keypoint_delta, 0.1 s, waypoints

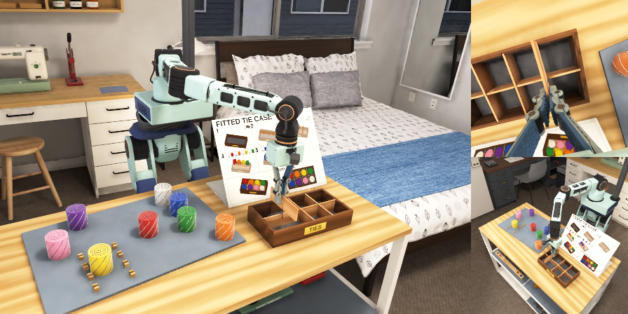R 161 594 1013, 0 100 0, -89 0 -46, 3. Base. Camera 1474, 2 42 91, 100 -4 0

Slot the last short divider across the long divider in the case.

R500508500495501498503501502
